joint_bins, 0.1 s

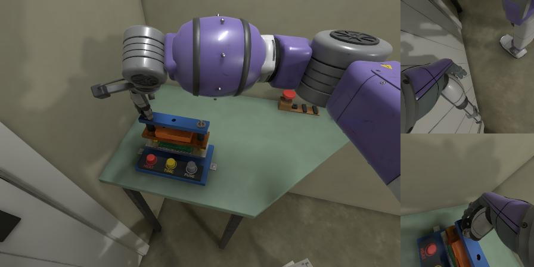R joints 109 19 -87 100 49 -77 68, 542 54 972, 0 0 -100, 96 27 0, 20, tips 9 29 123, 25 61 125, 6 66 126, -10 44 55. L joints 2 14 -6 36 -1 -15 9, -34 331 403, -62 17 -76, -78 -7 62, 96, tips 15 12 123, 21 -106 124, 4 -106 125, -13 -107 122. Torso joints 431. Base. Head -12 50. Camera 162 -15 1309, 63 -13 -77, -21 -98 0

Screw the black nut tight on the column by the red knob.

128 128 128 128 128 128 128 58 128 127 128 128 128 128 128 129 128 128 128 128 128 128 128 128 128 128 128 255 128 128 128 128 128 128 128 128 128 128 128 128 128 128 128 128 128 128
